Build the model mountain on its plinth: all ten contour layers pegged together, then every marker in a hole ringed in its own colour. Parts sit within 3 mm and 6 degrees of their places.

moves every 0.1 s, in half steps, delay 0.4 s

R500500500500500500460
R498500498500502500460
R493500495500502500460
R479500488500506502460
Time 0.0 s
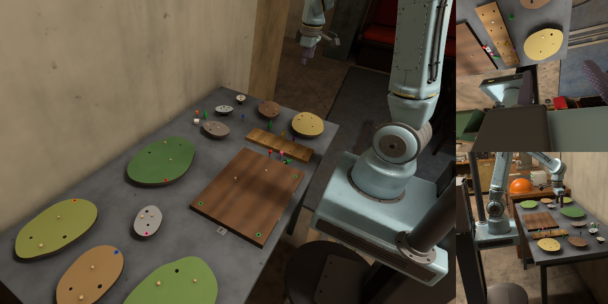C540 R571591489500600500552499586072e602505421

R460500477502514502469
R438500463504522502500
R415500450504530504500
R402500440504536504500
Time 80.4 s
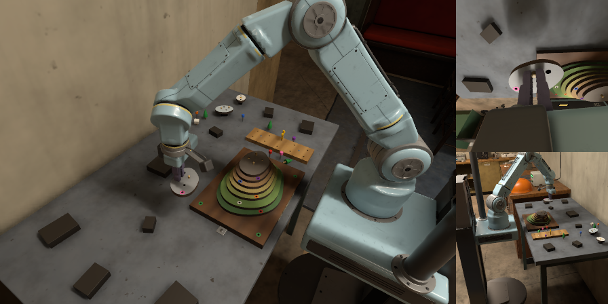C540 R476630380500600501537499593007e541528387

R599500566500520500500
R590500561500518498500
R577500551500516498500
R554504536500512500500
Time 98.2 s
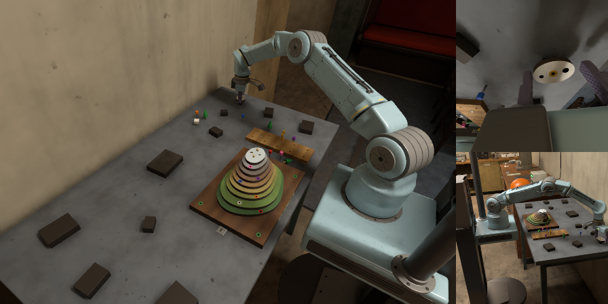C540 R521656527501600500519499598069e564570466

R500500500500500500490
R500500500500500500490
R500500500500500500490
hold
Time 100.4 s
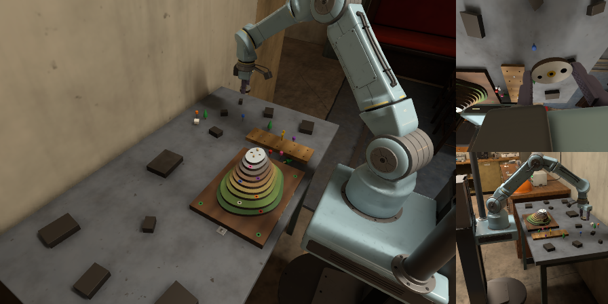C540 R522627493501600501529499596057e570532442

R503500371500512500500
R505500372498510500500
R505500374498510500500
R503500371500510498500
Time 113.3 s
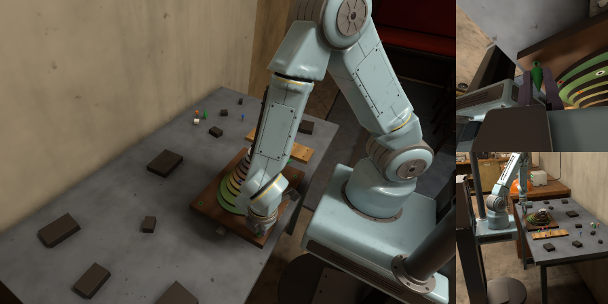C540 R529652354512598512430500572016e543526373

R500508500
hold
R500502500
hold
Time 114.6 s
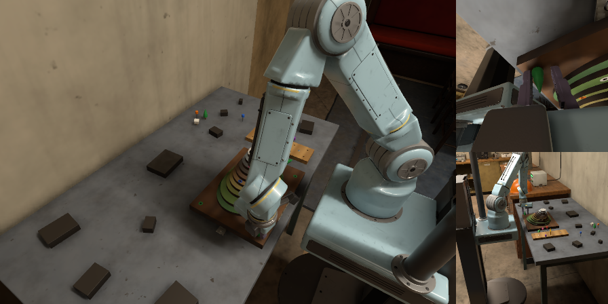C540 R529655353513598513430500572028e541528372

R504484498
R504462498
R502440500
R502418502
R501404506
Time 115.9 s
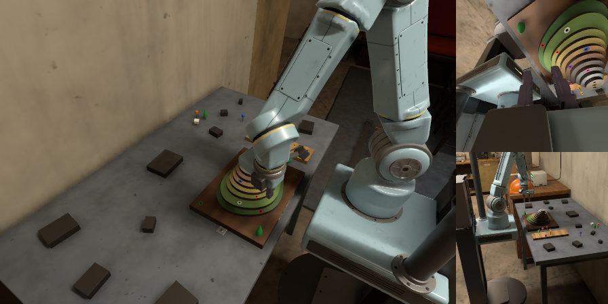C540 R529624364511599511432500573028e567510384

R495500626498508504500
R496500624498506504500
R494500626498506504500
R494500626498508504500e509512561
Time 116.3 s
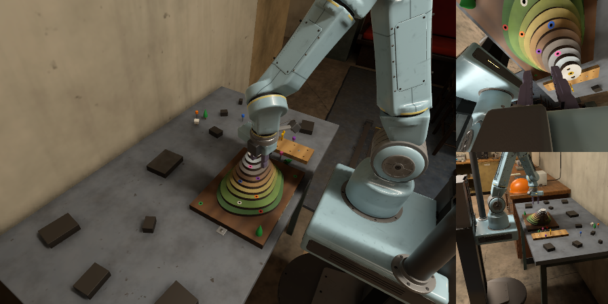C540 R528624391510599508436500576028e574509393

R494500626500508504500e509516565
R493500628499506506500e507518563
R494500626497506506500
R494502626498508504500
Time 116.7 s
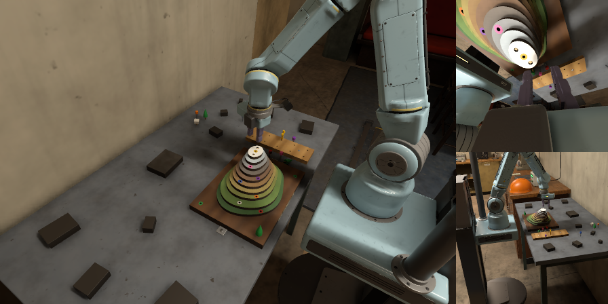C540 R528624419507600506440500580028e576510405

R494514626500508504500
R494528626500506504500
R494548624498506504500
R494564622497506506500
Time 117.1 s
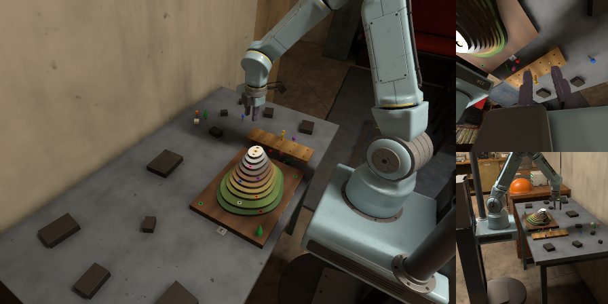C540 R527624447504600503444499583028e578514419

R495576614499506506500
R495576596500506504500
R494566568
R495552542502502502500
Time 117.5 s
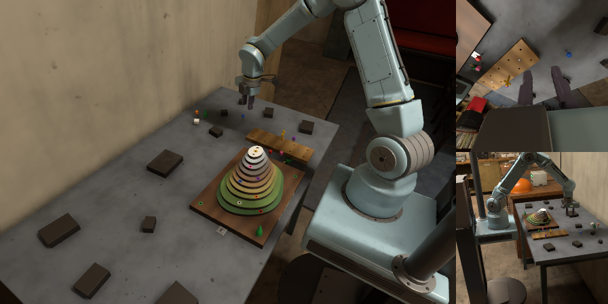C540 R526632475502600502448499586028e576524436

R498530518502502502500
R497514506
R498506500
hold
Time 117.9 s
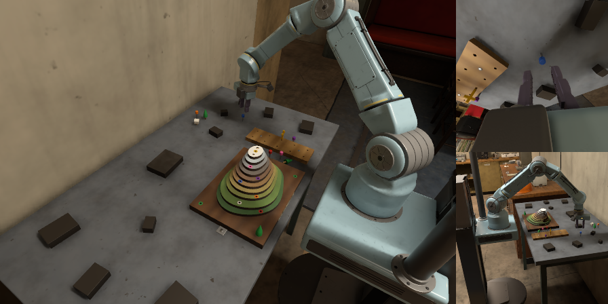C540 R525647494500600501451499587028e573540453

hold
hold
hold
R500502500500500500495
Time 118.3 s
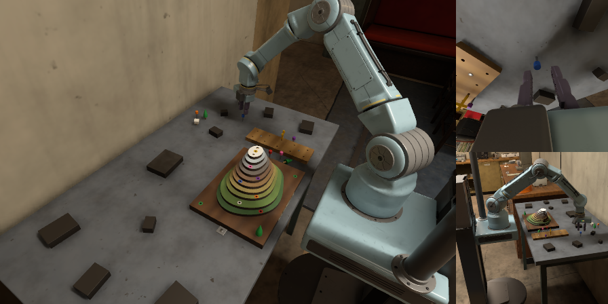C540 R525650495499600501452498588028e572544455

R500504500
R498512500
R498518498
R498520500
R500520502
R500514502
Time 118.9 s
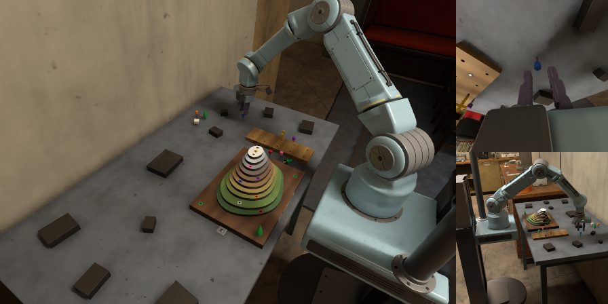C540 R525651495499600501452498588023e572544455

R500508502
hold
hold
hold
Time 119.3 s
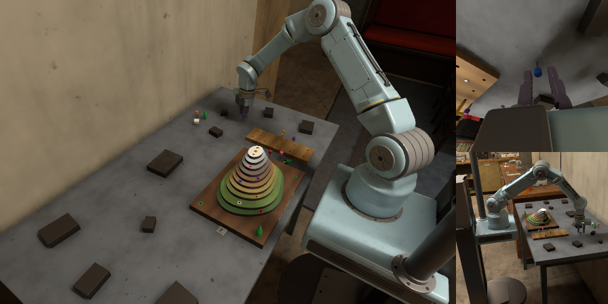C540 R525655495499600501452498588023e571547456

R500500500500500500477
hold
hold
hold
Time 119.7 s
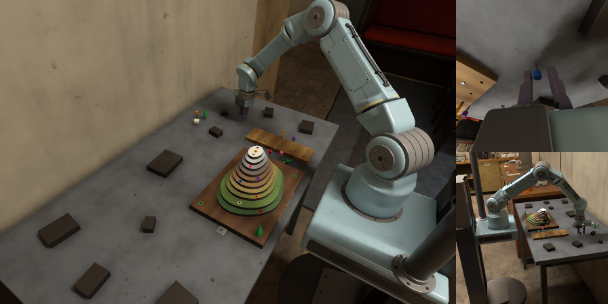C540 R525656496499600501452498588023e571547457

hold
hold
hold
hold
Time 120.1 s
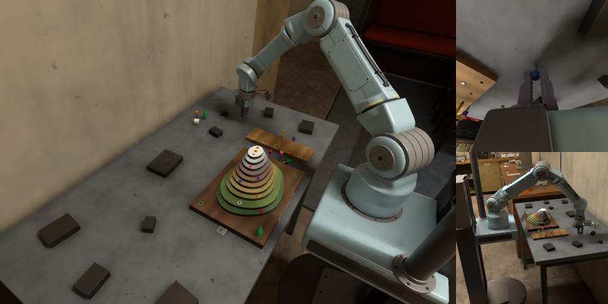C540 R525656496499600501452498588011e571547457

R498494500
R498484498
R499462492
R500438482
R496414461500498498500
R495402437498494498500
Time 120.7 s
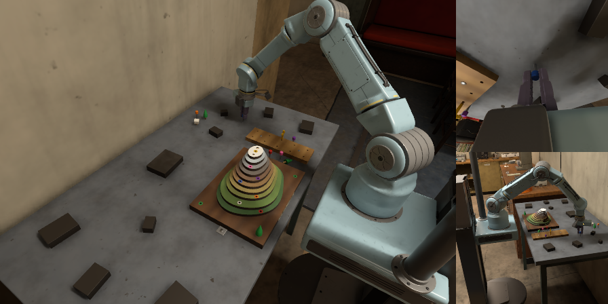C540 R525655496499600501452498588011e571547457

R494402411498492500500
R494412393500492500500
R492438380500492498500
R492466378498492498500
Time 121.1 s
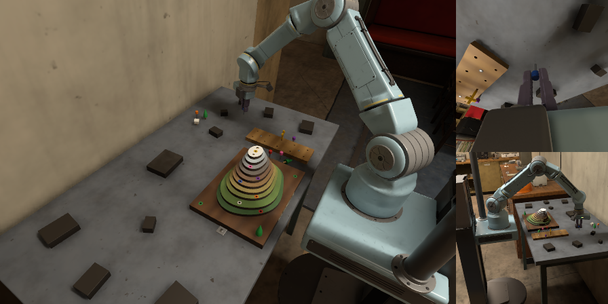C540 R524642491499600502452498587011e573538450

R494486380498492500500
R494496378498492500500
R492500378500490498500
R492500378500490498500
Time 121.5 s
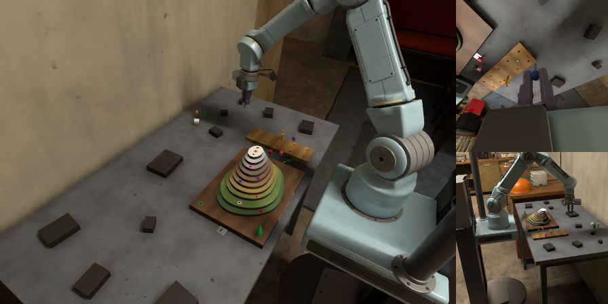C540 R522624469499600502446498584011e577522433

R492500380498492500500
R494500380498492500500
R494500380500492500500
R492502380500492500500
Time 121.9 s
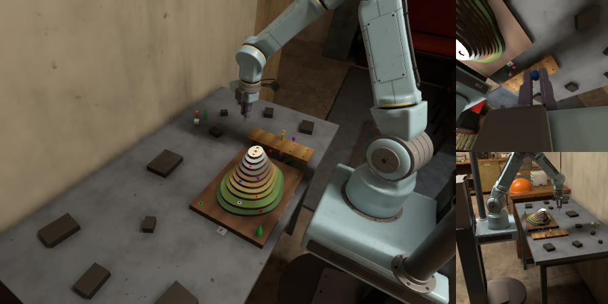C540 R520622442500600501441499581011e577515420

R493508390500492500500
R493518403498492500500
R495534425498494500500
R496550447
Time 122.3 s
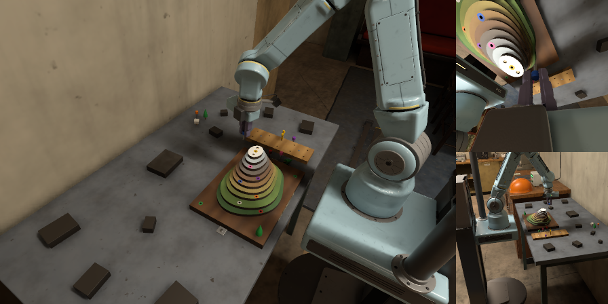C540 R518622416500600501436499577011e575511408

R497552471500498500500
R499546488
R500532498
R500516500
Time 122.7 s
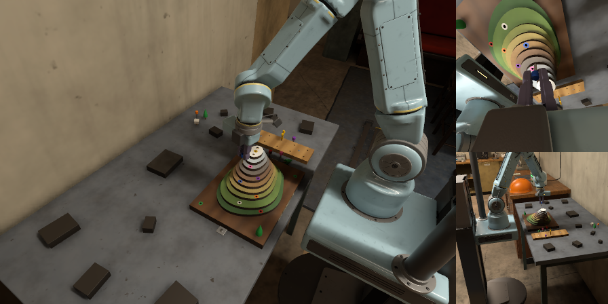C540 R517626394500600501432499573011e569512401

R500506502
hold
hold
hold
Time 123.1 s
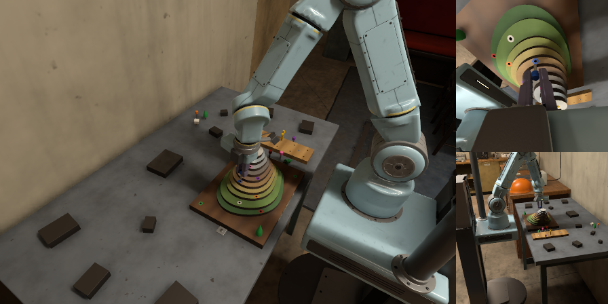C540 R516636390500600500431500572011e560516400

hold
R500500500498500500500
R500502500
R500502500498500498500
R500502500496500498500
R500504502
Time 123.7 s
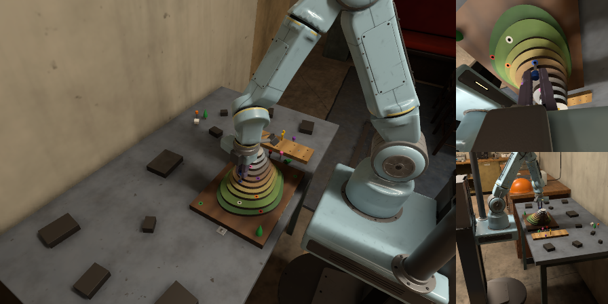C540 R516637390500600501431499572011e560516400

R500508502
R500510500
R500510500
R500508500
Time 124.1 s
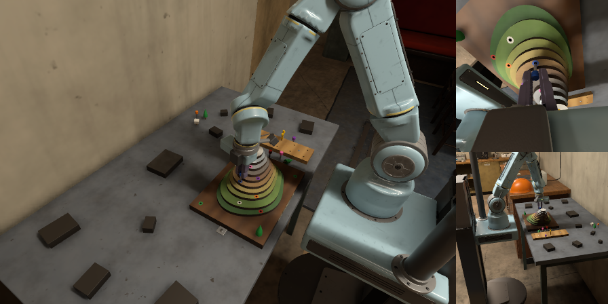C540 R516637390501600499431502572011e559517402

R500508500
R500508500
hold
R500502500
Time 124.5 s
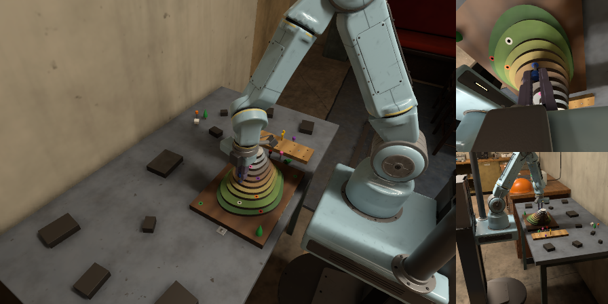C540 R516639391501600498431502572011e558518402

hold
hold
R500500498500500498511
hold
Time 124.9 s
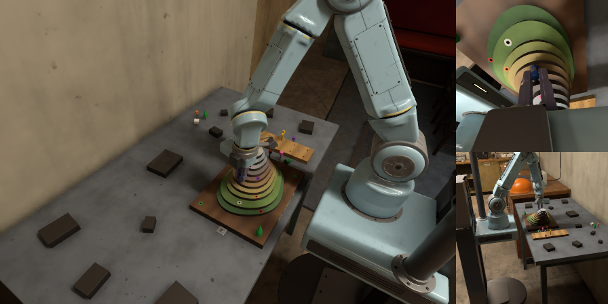C540 R516641391501600498431502572011e557519402

R500498500500500500500
hold
R500500500
hold
hold
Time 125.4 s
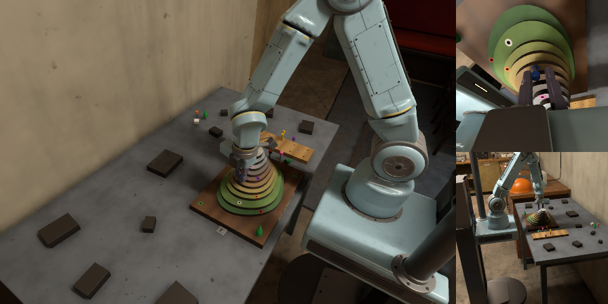C540 R516641390502600498431502572022e556519402

hold
R502492498
R504482498
R506460501e536480506
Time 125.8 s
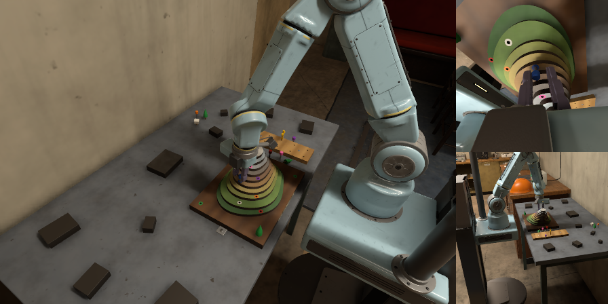C540 R516640390501600498431502572022e557519402

R507444505
R516446520
R528458535
R545478560
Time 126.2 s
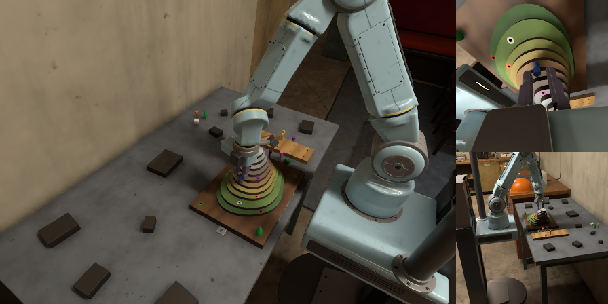C540 R517637390501600498431502572022e558518402

R560494577
R568500590502504498500
R574500595504508496500
R577500598507514493500
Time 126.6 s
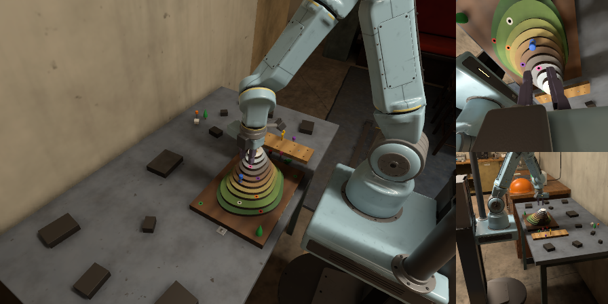C540 R522627396501600498431502572022e570511403

R577502598509520489500
R575508597512528485500
R577516599514532482500
R575534599514534480500
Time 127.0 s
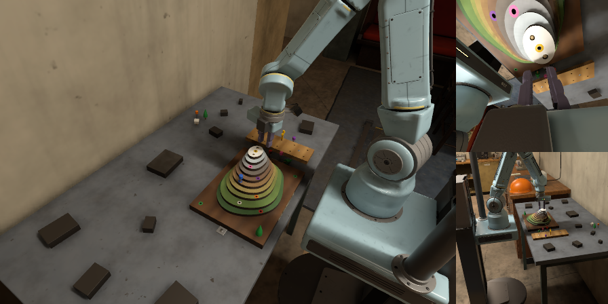C540 R537626416503600500434502575022e581508407

R574552595512534479500
R567566586510532481500
R560572575510526483500
R540564553508518487500
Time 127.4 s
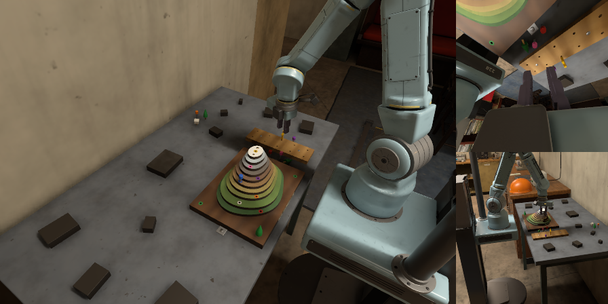C540 R555629438515599507452501588022e585508411

R523550531505512493500
R510532515502506496500
R503516506
R500506502
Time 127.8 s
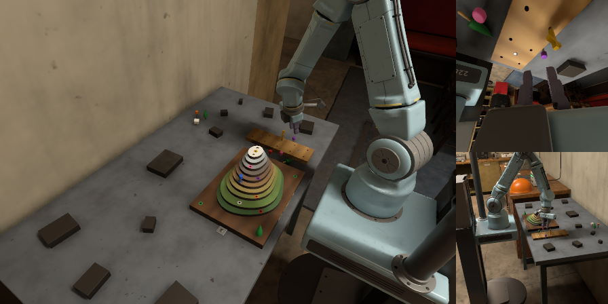C540 R569644455530595508473500596022e577518426

hold
R498500500
hold
hold
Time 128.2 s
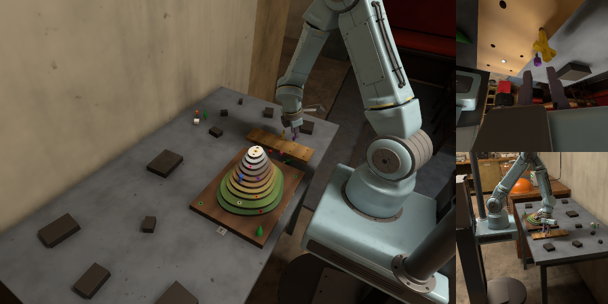C540 R572649458533594508476500597022e572524432

hold
R500502500
R500504502500500498500
R500510502
R498516502
R500520502
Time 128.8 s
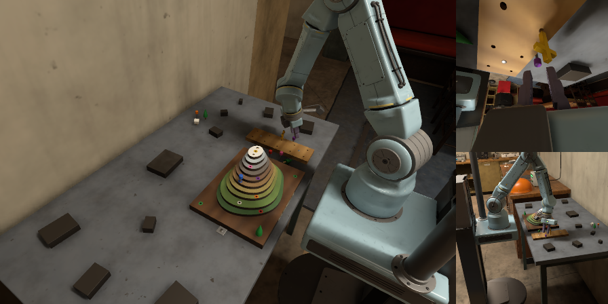C540 R572649458533594508476500597022e571524432

R500518502
R498512502
R498506502
hold
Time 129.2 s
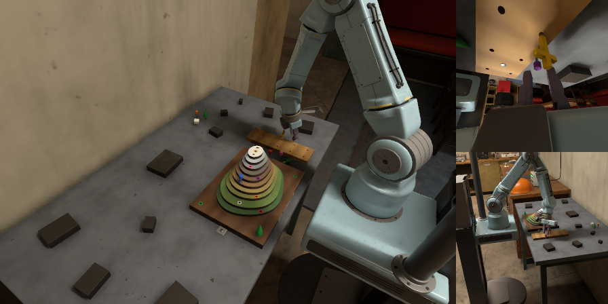C540 R571652459533594508476500597022e569525433

hold
R500500500500500500478
hold
hold
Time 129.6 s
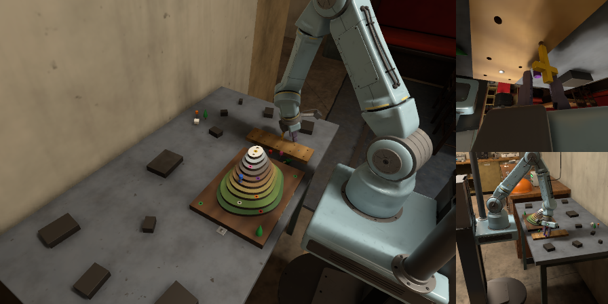C540 R571655459534594508476500597022e567528435

hold
hold
hold
R500496500
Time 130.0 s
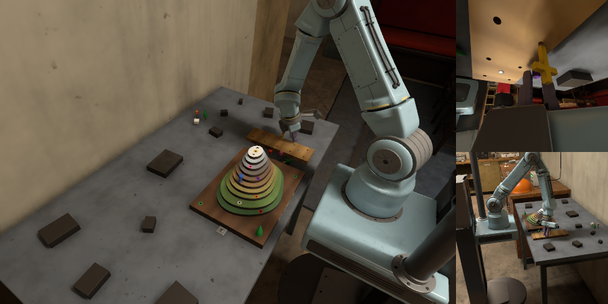C540 R571655459534594508476500597012e567528435

R500486498
R497462494500496500500
R492438485500490500500
R480416465500476500500
R468404446500464500500
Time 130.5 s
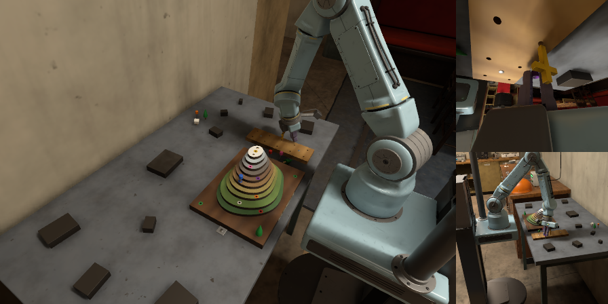C540 R571654459534594508476500597011e567527435

R454408426500450498500
R446424411500438498500
R441452405498434498500
R441476403498432500500
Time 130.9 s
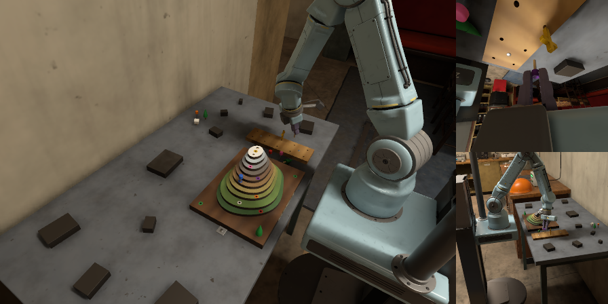C540 R569641455532594511467500594011e575518425

R439492402498432500500
R437500400500432500500
R435502400500430500500
R437502402498432500500
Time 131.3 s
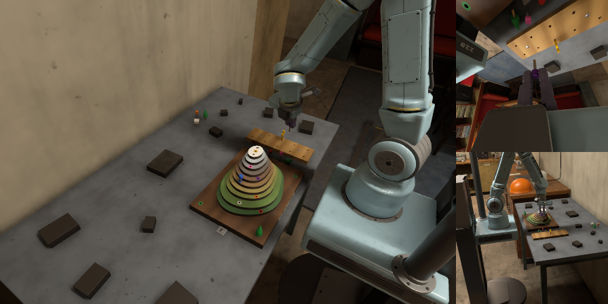C540 R557625437525594525430500572011e583507404

R441502405498436500500
R444506413498442500500
R457516433498456500500
R471528454498470500500e459516503
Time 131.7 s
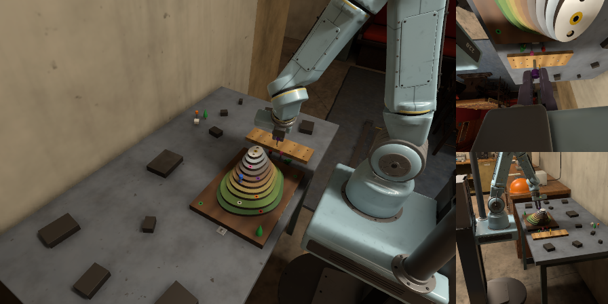C540 R543623415510593534404500527011e581506395

R483538476500484500500e453522509
R493542491500494500500e453522507
R498532498
R500518500
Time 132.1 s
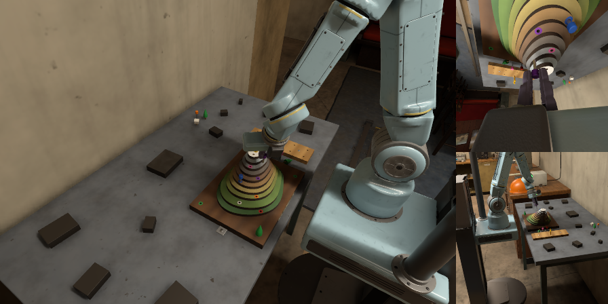C540 R532625397496594535401501485011e576507390

R500506500500500502500
hold
hold
hold
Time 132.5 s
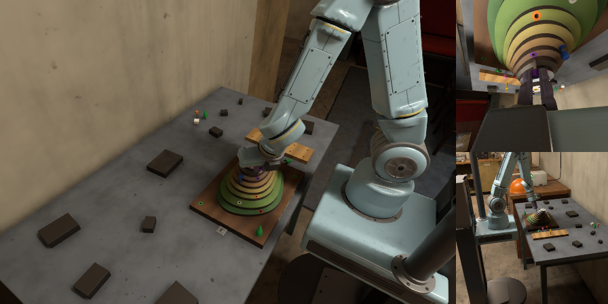C540 R529633393493594534403501477011e566512392

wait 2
R500500500496500500500
R502500500492500497500
R502500498488500497500
R500500498486500496500
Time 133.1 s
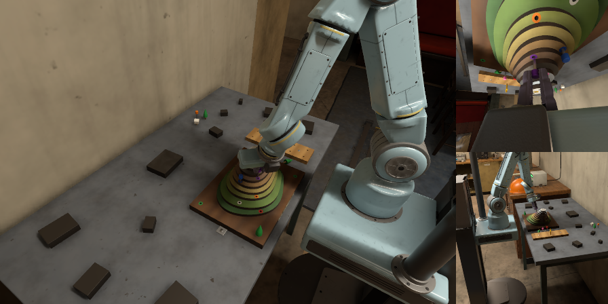C540 R529634393492594534403500477011e566512392

R500500498488500497500
R500500498492500499500
R500502498494500499500
R500504500
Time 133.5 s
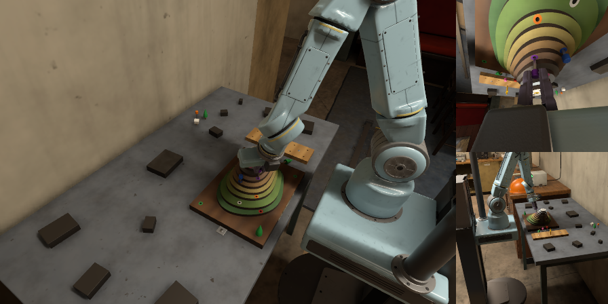C540 R530634393494596529403501477011e567512394

R500506502
R500508500
R500510500
R500510500
